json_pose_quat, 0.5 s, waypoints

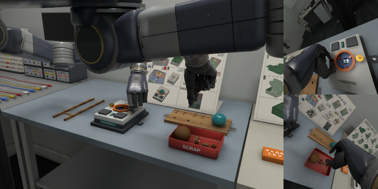R 370 -295 153, 0 0 -100, 100 0 0, 12, tips 15 28 124, 15 66 126, 6 44 74, -10 40 66, -21 39 59. L 426 -55 49, 0 0 -100, 91 41 0, 5, tips 18 -32 106, 18 -61 108, 7 -44 65, -10 -42 59, -22 -41 53. Base. Camera -270 -466 382, 83 45 -32, 48 -88 0
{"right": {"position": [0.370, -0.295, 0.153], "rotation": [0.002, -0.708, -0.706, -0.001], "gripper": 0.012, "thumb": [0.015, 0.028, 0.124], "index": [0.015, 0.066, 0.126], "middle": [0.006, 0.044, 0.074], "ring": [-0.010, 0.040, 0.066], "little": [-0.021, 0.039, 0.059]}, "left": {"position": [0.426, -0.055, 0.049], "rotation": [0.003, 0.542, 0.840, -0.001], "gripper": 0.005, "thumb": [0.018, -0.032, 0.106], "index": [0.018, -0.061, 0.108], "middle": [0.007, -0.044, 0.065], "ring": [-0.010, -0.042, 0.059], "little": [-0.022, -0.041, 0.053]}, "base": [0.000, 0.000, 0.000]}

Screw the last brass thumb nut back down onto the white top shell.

{"right": {"position": [0.370, -0.294, 0.153], "thumb": [0.015, 0.027, 0.124], "middle": [0.006, 0.043, 0.074]}, "left": {"position": [0.424, -0.055, 0.047], "rotation": [0.001, 0.777, 0.629, -0.001], "gripper": 0.007, "thumb": [0.018, -0.030, 0.106], "index": [0.018, -0.063, 0.108], "ring": [-0.010, -0.042, 0.058], "little": [-0.021, -0.041, 0.053]}}
